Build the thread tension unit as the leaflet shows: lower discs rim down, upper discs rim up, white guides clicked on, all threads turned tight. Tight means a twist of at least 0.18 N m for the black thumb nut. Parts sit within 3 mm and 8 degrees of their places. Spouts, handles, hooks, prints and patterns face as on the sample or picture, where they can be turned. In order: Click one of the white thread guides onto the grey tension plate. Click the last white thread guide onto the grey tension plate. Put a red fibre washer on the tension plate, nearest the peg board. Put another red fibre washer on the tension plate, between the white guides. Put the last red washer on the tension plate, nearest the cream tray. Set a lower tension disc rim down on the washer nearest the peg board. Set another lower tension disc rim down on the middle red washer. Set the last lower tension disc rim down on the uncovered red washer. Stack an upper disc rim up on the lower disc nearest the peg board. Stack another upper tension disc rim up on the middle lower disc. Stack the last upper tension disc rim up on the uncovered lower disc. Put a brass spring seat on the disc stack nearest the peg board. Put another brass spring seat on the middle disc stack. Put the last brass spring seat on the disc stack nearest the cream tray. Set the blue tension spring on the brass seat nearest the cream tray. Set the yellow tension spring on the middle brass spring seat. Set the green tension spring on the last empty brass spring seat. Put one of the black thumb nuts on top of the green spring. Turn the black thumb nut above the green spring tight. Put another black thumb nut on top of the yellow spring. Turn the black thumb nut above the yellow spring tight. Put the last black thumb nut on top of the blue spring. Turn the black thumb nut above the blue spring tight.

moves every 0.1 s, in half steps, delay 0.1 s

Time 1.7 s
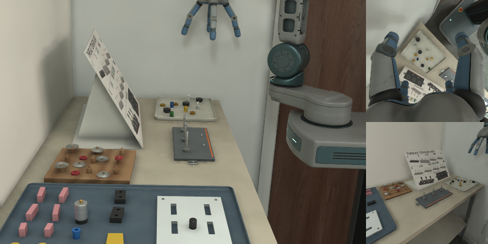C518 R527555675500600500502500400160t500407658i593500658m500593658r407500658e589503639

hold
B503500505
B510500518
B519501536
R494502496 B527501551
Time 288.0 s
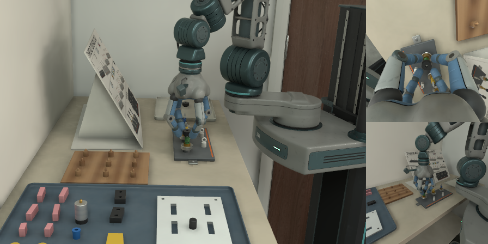C518 R509606558500600501438499578034t500473657i527500658m500526658r473500657e551503602

R500500500500392500500
R500500500500392500500
R500500500501392498500
R500500500501392498500
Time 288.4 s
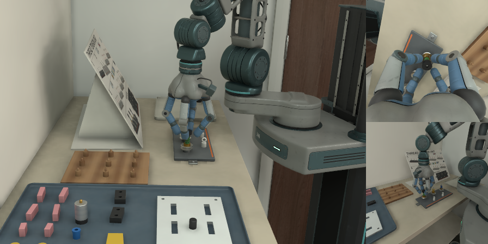C518 R509606558499600500401499510034t500473657i527500658m500526658r473500657e550503604

R500500500500390500500
R500500500500392500500
R500500500500392500500
R500500500500392500500
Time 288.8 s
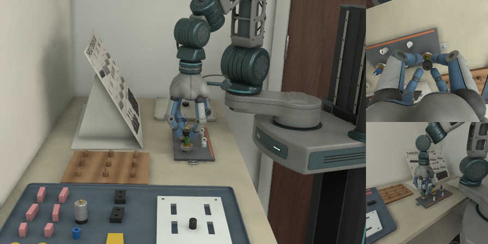C518 R509606558500600500424500435034t500473657i527500658m500526658r473500657e549503605

R500498500500392500500
R500500500501392498500
R500500500501392498500
R500500500500392500500
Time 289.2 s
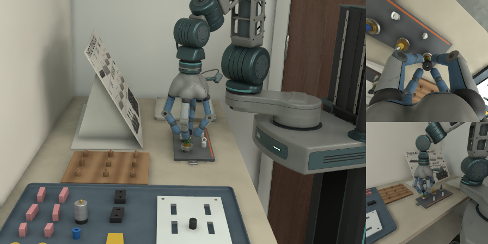C518 R509606558500600500493500400034t500473657i527500658m500526658r473500657e548503605

R500500500500392500500
R500500500500392500500
R500500500500392500500
R500500500500392500500
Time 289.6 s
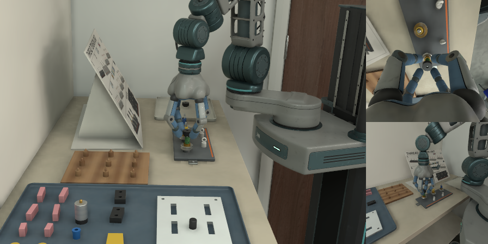C518 R509606558500600500559500419034t500473657i527500658m500526658r473500657e547503606

R500500500500392500500
R500500500500392500500
R500500500500392500500
R500500500500392500500
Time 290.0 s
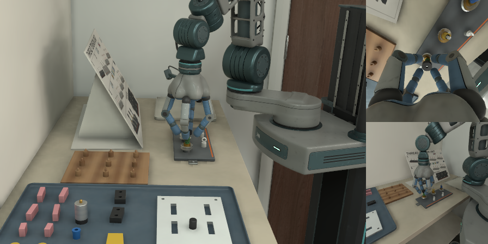C518 R509606558500600500600500496034t500473657i527500658m500526658r473500657e547503606

R500498500500398500500
R500498500500436500500
R500500500500476500500
hold
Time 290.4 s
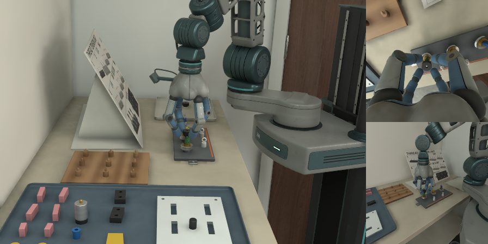C518 R509606558500600501585500552034t500473657i527500658m500526658r473500657e547503606

hold
R502500501500506500500t500504501i494500500m500495500r504500501
R500500500500514500500
R500500500500530500500t500505500i494500500m500495500r504500500
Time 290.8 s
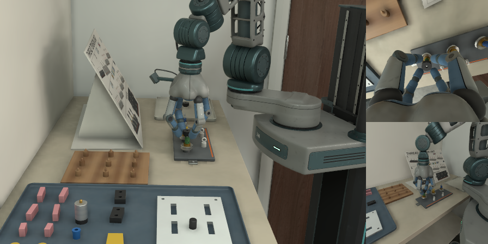C518 R509606558500600501587500550031t500475658i524500658m500524658r475500657e547503606

R500500500500548500500t500506500i494500500m500495500r506500500
R500500500499574502500t500506500i494500500m500495500r506500500
R500500500499594502500t500503500i499500500m500495500
R500500500500604500500t500504497i493500496m500493496r506500496
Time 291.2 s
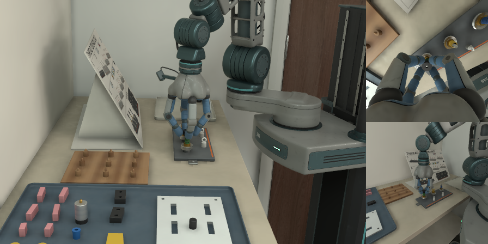C518 R509606558499600500600500509022t500480659i520500659m500521658r479500659e547503606

R500502500500606500500t500508495i485500492m500486493r513500493e497502503
R500500500500606500500t500512493i480500489m500481489r519500489
R499498502500606500500r517500491
R498500499500606500500i482500490
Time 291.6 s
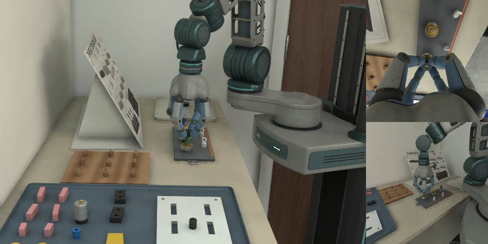C518 R509606558500600500577500437019t500481657i518500657m500519657r480500657e547503606

R499498502499606502500r517500491
R499498502499608502500
R497498501500608500500
R497498501500606500500
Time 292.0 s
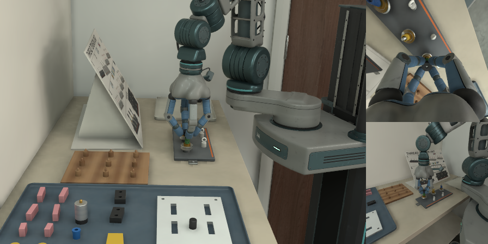C518 R509606558500600500520500402019t500481657i518500657m500519657r480500657e548503606

R497498501500606500500
R499498502500606500500
R499498502500606500500
R499498502500606500500
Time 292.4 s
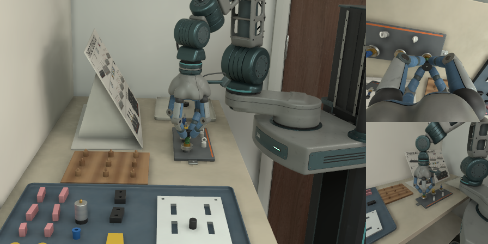C518 R509606558500600500437500422019t500481657i518500657m500519657r480500657e548503605

R499498502500608500500
R499498502500608500500
R499498504500606500500
R499498504500606500500e502500501
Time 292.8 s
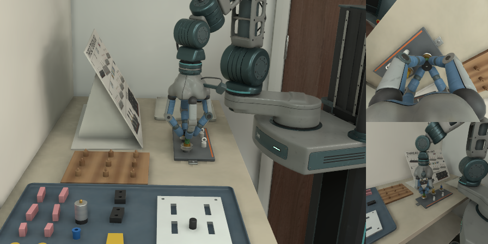C518 R509606558500600500401500490019t500481657i518500657m500519657r480500657e549503604

R499498502502606501500
R499498502502606501500
R501498503500606500500
R501498503500606500500
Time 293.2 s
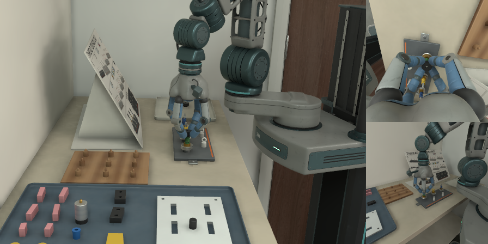C518 R509606558500600501422500563019t500481657i518500657m500519657r480500657e550503603

R501498503500606500500
R501498503500606500500
R501498503500606500500e508500496
R501498503500606500500
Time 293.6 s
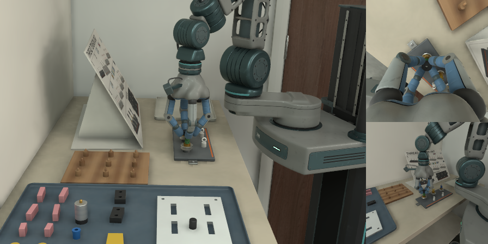C518 R509606558500600500489500599019t500481657i518500657m500519657r480500657e552503601

R501498503502600501500
R502498501502564501500
hold
hold
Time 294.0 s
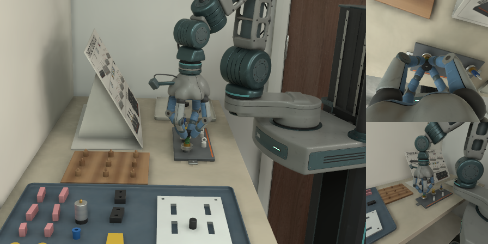C518 R509606558500600500545500589019t500481657i518500657m500519657r480500657e554503600

hold
R502498501500496500500t500505498i491500496m500491496r509500496
R501498503500490500500t500499500i499500500m500499500r499500500
R502498501500476500500t500498500i502500500m500502500r498500500
R500498500500460500500t500496500i504500500m500504500r496500500
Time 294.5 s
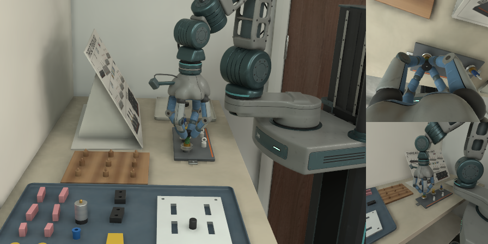C518 R509606558500600500543500590020t500480657i519500658m500519657r480500657e554503600

R500500500500438500500t500495500i507500500m500507500r495500500
R500500500500418500500t500495500i507500499
R500500500500404500500t500497500i504500500
R500500500501396498500
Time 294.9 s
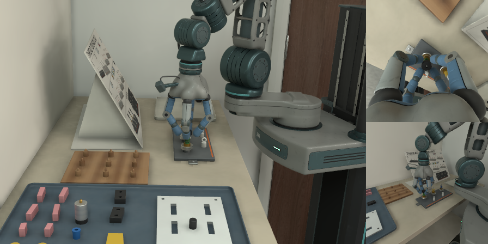C518 R509606558499600500501500600031t500474657i525500658m500525657r475500657e553503601

R500500500501392498500
R500500500500392500500
R500500500498392499500
R500498500500392500500
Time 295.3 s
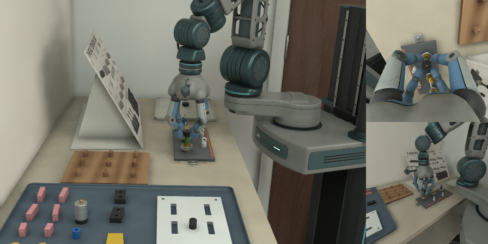C518 R509606558500600501430499572034t500473657i526500658m500526658r474500657e551503602

R498500499500392500500
R500500500501392498500
R500500500501392498500
R500500500500392500500
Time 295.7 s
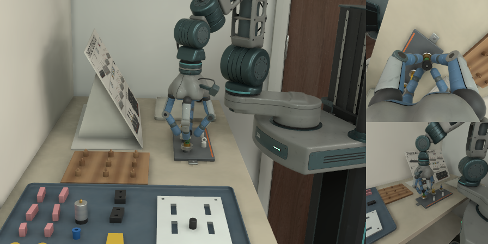C518 R509606558500600500400500500034t500473657i526500658m500527658r474500657e549503604

R500500500500392500500
R500500500500392500500
R500500500500392500500
R500500500500392500500
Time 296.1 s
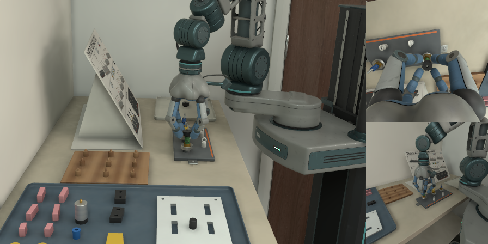C518 R509606558500600500431500428034t500473657i526500658m500527658r474500657e549503605

R500500500500392500500
R500500500500392500500
R500498500500392500500
R500498500500392500500
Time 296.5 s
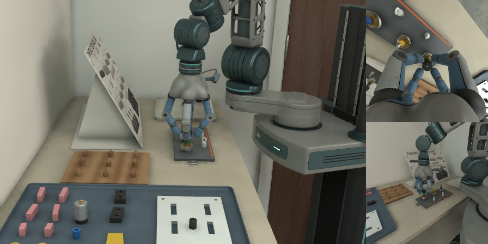C518 R509606558500600500503500400034t500473657i526500658m500527658r474500657e548503605

R499500502500392500500
R500502500502392501500
R500500500500392500500
R500498500500392500500
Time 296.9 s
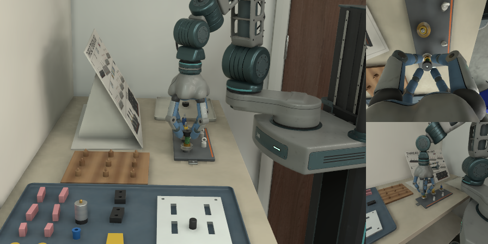C518 R509606558500600500574500433034t500473657i526500658m500527658r474500657e547503606

R500500500500392500500
R500500500500392500500
R500500500500392500500
R502500501500400500500
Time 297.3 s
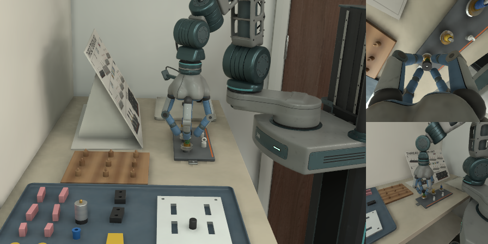C518 R509606558500600500600500506034t500473657i526500658m500527658r474500657e547503606

R500500500500436500500
R500500500500476500500
hold
hold
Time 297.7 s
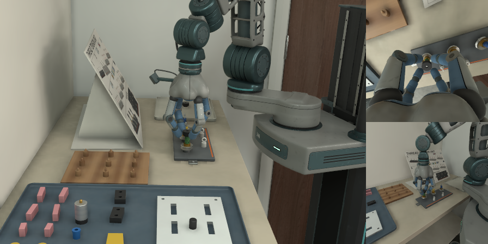C518 R509606558500600500585500552034t500473657i526500658m500527658r474500657e547503606

R500500500500506500500t500504500i495500500m500495500r505500500
R500500500500514500500
R500500500500530500500t500504500i495500500m500495500r505500500
R500498500500548500500t500504500i494500500m500495500r505500500
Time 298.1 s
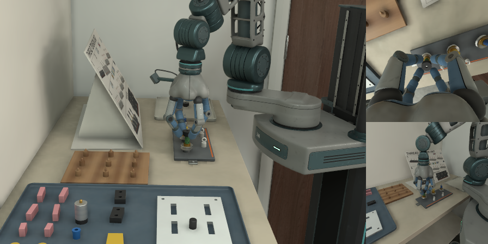C518 R509606558500600500588500548029t500476657i523500658m500524658r477500657e547503606

R500500500500574500500t500504500i495500500m500495500r505500500
R500500500500594500500t500504500i494500500m500495500r501500500
R500500500500604500500t500503499i493500497m500493497r507500497e499502504
R498502499500606500500t500512493i479500488m500480488r521500488
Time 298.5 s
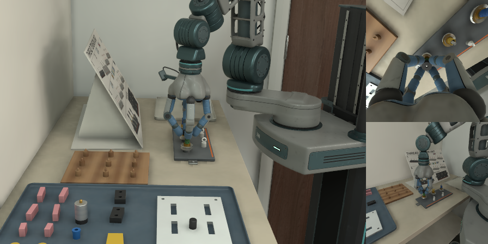C518 R509606558500600500600500499022t500479658i520500659m500520658r479500658e547503606

R497502501500606500500t500521487i467500477m500468478r533500478
R498500499500606500500t500522486i465500475m500465475r536500475
R497498501500606500500m500466476r535500476
R497498501500606500500t500520488
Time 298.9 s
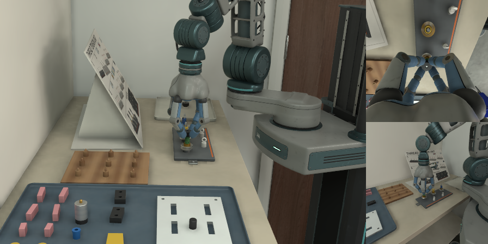C518 R509606558500600500570500429018t500481656i518500657m500518657r481500657e547503606

R497498501502606501500
R497498501502606501500
R497498501500608500500
R497498501499608502500
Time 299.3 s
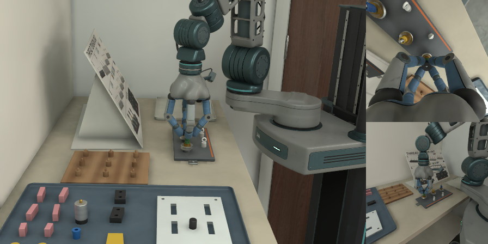C518 R509606558500600500501500400018t500481656i518500657m500518657r481500657e548503605

R499498502502606501500
R499498502500606500500
R499498504500606500500e499500502
R499498504500606500500
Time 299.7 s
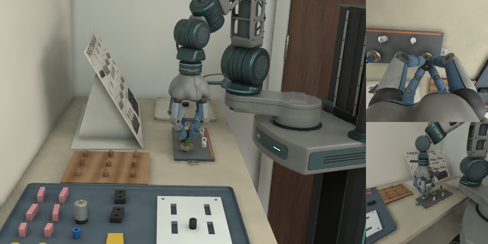C518 R509606558500600500430500429018t500481656i518500657m500518657r481500657e549503604

R499498504500606500500
R499498504500608500500
R499498504500608500500
R499498502500606500500
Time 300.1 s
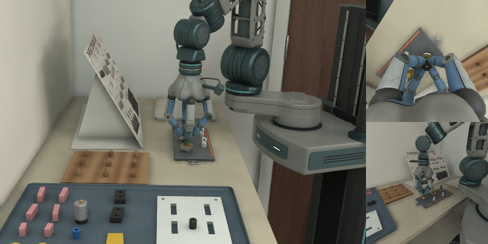C518 R509606558500600500400500499018t500481656i518500657m500518657r481500657e549503604

R501498503500606500500
R501498503500606500500
R501498503500606500500
R501498503500606500500e503500497
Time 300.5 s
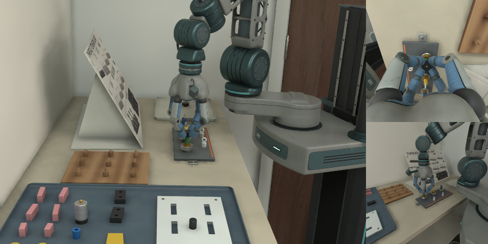C518 R509606558500600500429500570018t500481656i518500657m500518657r481500657e551503603

R501498503500606500500
R501498503500606500500
R502498501500606500500
R500498500500598500500
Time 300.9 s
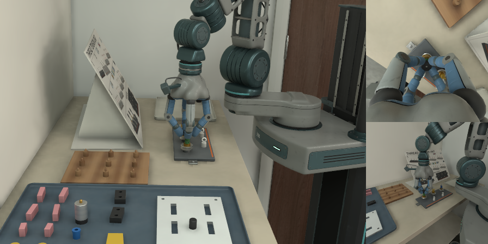C518 R509606558500600500499500600018t500481656i518500657m500518657r481500657e552503601

R500498500500562500500
R500498500500524500500
Rt500518490i468500478m499469479r532500479
Rt500513493i475500484m499476485r525500485
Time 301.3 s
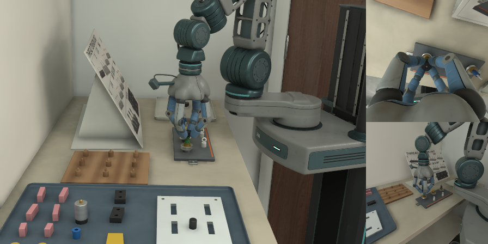C518 R509606558500600500545500589018t500481656i517500657m500518657r481500657e553503600

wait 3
R500496500
hold
hold
R500496500500496500500t500507497i486500493m500487494r513500494
R500496500500490500500t500499500i499500500m500499500r499500500
R500496500500478500500t500498500i502500500m500502500r498500500
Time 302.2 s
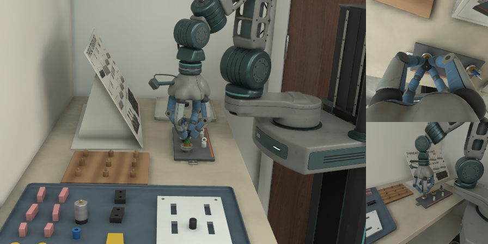C518 R509606558500600500544500590019t500481656i518500657m500518657r481500657e553503600

R500498500500464500500t500496500i504500500m500504500r496500500
R500500500500442500500i504500499
R500500500500422500500
R500500500500406500500i504500500m500504500r497500500
